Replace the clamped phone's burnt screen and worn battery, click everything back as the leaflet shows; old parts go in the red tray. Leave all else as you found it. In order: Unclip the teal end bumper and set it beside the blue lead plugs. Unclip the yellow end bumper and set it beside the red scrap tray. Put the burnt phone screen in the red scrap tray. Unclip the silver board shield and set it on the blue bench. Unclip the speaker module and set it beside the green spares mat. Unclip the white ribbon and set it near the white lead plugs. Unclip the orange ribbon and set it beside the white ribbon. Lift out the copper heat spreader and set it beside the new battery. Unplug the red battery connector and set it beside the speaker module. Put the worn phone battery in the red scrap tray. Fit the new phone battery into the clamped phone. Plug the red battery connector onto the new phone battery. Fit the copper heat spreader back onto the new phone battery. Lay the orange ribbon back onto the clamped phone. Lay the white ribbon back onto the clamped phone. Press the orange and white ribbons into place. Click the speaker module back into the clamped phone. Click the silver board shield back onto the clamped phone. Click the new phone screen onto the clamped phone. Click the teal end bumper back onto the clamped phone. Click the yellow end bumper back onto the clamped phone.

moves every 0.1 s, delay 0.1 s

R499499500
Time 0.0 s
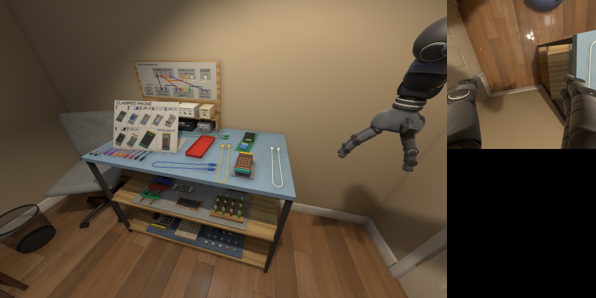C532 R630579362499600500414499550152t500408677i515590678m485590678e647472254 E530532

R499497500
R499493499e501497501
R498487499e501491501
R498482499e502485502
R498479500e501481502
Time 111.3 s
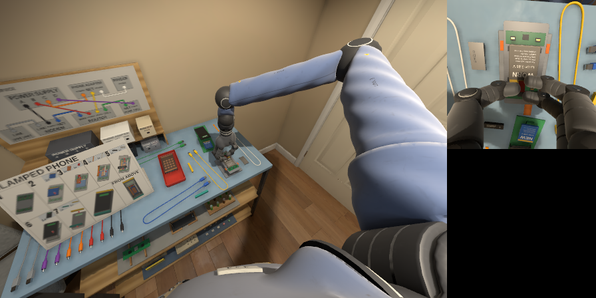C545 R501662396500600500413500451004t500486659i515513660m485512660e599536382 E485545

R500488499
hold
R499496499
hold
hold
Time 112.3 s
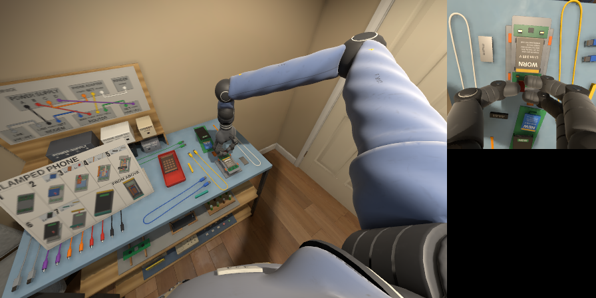C545 R501656403500600500413500451004t500486659i515513660m485512660e599533382 E485545

R503512549t500505497i500496498m500497499e486509506
R502526538
R501535525t500504497m500498499
R501533511
R501524502
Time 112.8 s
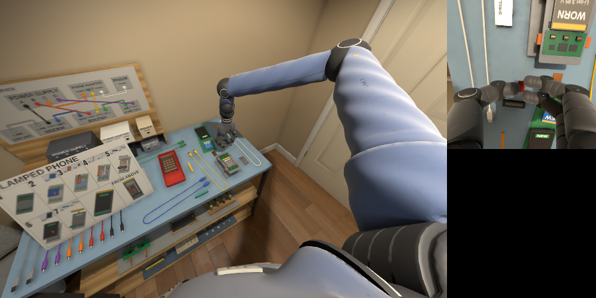C545 R503666425500600499413499451004t500486659i515513660m485512661e593539385 E485545

R500516498i500497499
R499511499t500503498i500498499m500499499
R499506499
hold
hold
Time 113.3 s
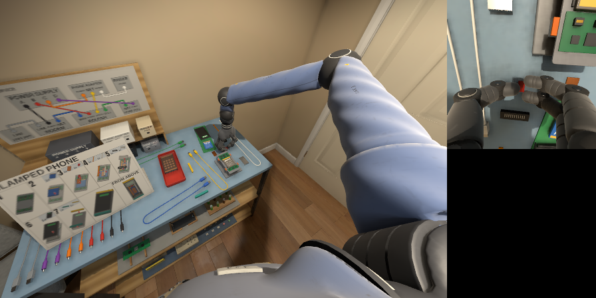C545 R503675426500600500413500451004t500486659i515513660m485512660e592544386 E485545

R499499498
Rt500501500i500499500m500499500
Rt500499500i500501500m500501500
R500497499t500498500i500502500m500503500
R500492499t500496500i500504500m500504500
R499484498t500495500i500505500m500506500e500490499
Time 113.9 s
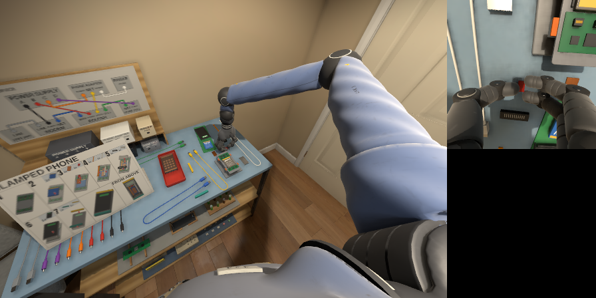C545 R503675426500600500413500451007t500484659i515514660m485513660e593544385 E485545

R499473495t500488501i500512500m500513500
R500465491t500481501i500519502m500519501
R501463479m500517502
R502467467t500491501
R503478455m500504501e515489493
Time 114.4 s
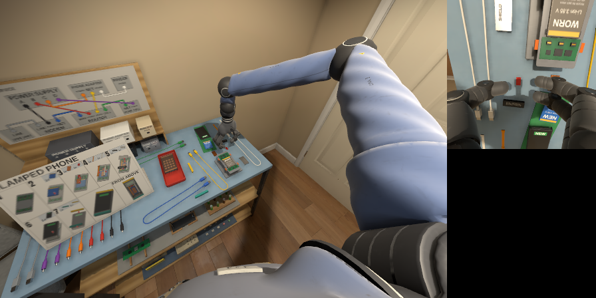C545 R504660420500600501413500451046t500465660i515533662m485533662e596536383 E485545

R503489450e514494494
R503496447i500501500e512499495
R503500448e511503496
R503504455
R502509465
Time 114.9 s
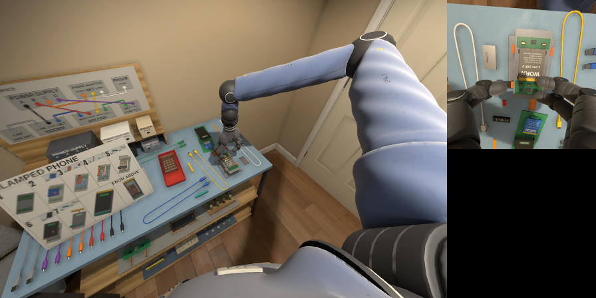C545 R505656395500600501413500451050t500463661i515535662m485535662e604533380 E485545

R500512480
R499512492
R499510498
R500509499
R500505499
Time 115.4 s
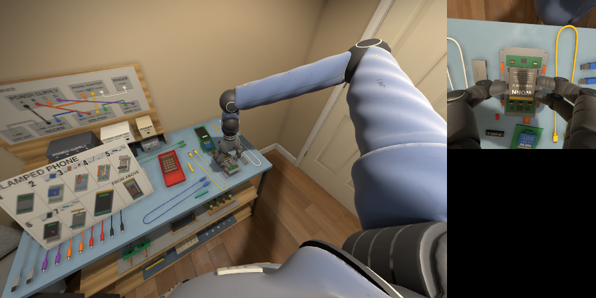C545 R506662388500600500413500451050t500463661i515536662m485535662e604537380 E485545

hold
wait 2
Rt500505498i500492498m500492498
Ri500490498m500490498
Ri500501500m500501500
hold
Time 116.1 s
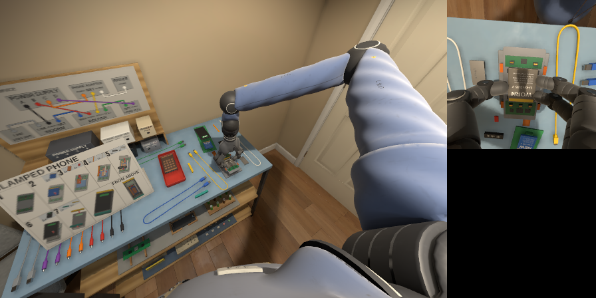C545 R506663388500600500413500451043t500467659i515532661m485532661e604538381 E485545

Rt500503498i500499498m500499498
hold
Rt500502499
Rt500503499
Rm500497499
Rt500505499i500496499m500496499
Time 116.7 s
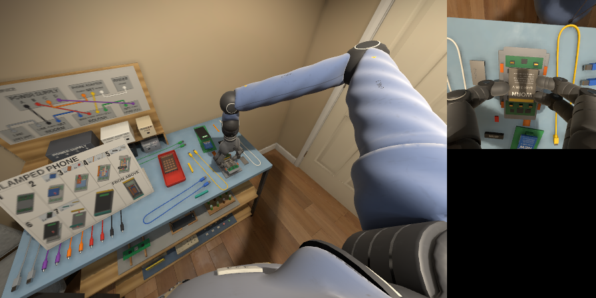C545 R506664388500600500413500451043t500468659i515534660m485533660e605538381 E485545

R499498498m500495499
R499496498
R499494499t500506497i500495498m500494498
R499492499
R499491499t500508497i500494498m500494498
R499488499e502491498
R500489499t500509496i500493498m500493497e501493498
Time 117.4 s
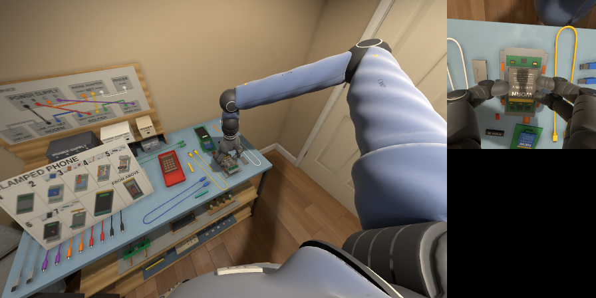C545 R506661388500600500413500451043t500468659i515533660m485533661e605537380 E485545

hold
hold
Rt500510495i500492497m500491497
hold
R497495498
R493488497t500512495i500491497m500490497
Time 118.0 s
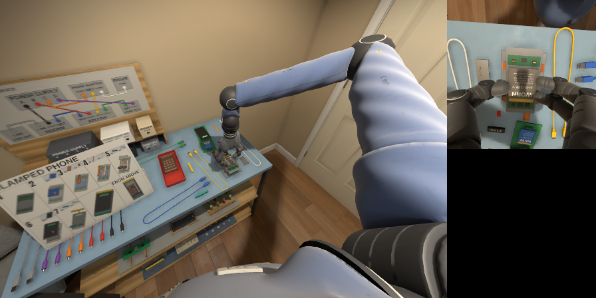C545 R506659388500600500413500451043t500468659i515533660m485533661e605534380 E485545

R481486495500501500500e482484504
R466491491t500513494i500490497m500489496e464477509
R454496488e452485513
R450499486e451496513
R449499486500501500500t500514493i500488496m500488495
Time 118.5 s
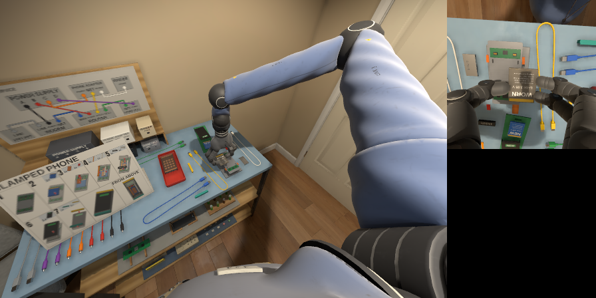C545 R493655385500600500412500452043t500468659i515533660m485533661e591527384 E485545

R450499486
R449498486500501501500
R449498485500501501500e453504507
R448499485e450502505
R448498485500501500500e450503503
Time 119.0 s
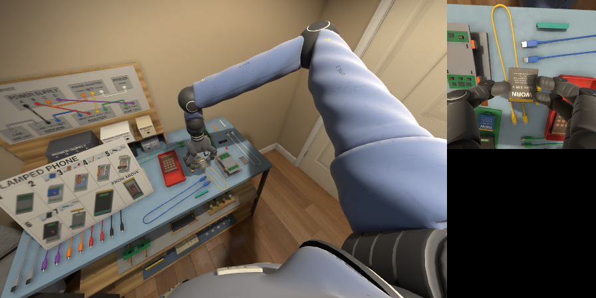C545 R468655379500600500412500453043t500468659i515533660m485533661e565528389 E485545

R449499486e451505501
R449499486500501501500e452505499
R451503486
R456510487501501501500
R467516490
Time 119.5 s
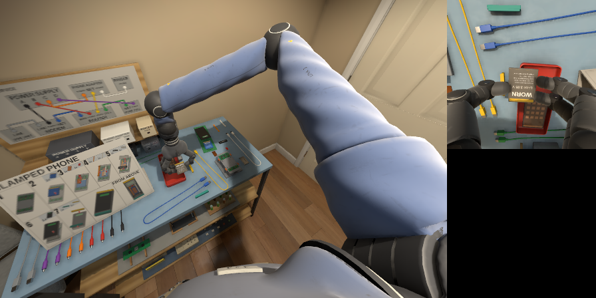C545 R441656372501600499411500455043t500468659i515533660m485533661e539529390 E485545

R482519494
R494515497
R499507500
R500500499
hold
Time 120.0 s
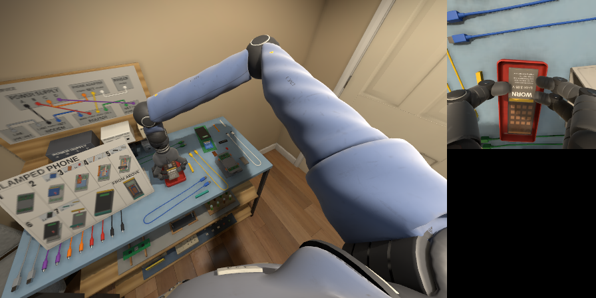C545 R432663370500600500410500455043t500468659i515533660m485533661e529536389 E485545

hold
hold
R500504500
R500508500
R500510500
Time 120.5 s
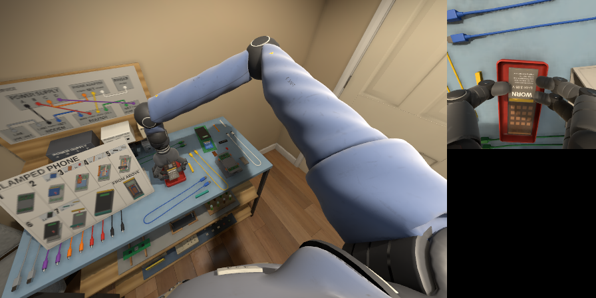C545 R433665370500600500410500455043t500468659i515533660m485533661e529536390 E485545

R500508500e498504500
R500508499
R499507499
hold
hold
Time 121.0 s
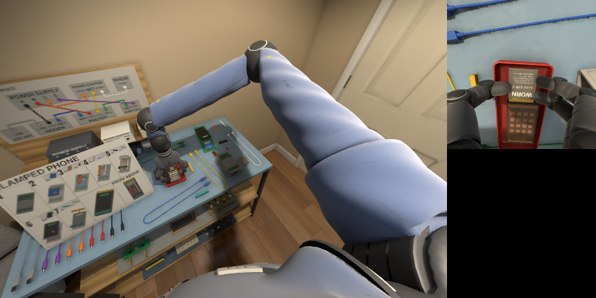C545 R433669371500600500411500455043t500468659i515533660m485533661e528539390 E485545

R500499499
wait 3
Rt500508496i500494498m500494498
Rt500501500i500499500m500499500
Rt500498500i500502500m500502500
Rt500497500i500503502m500503502
Rt500496501i500504504m500504503
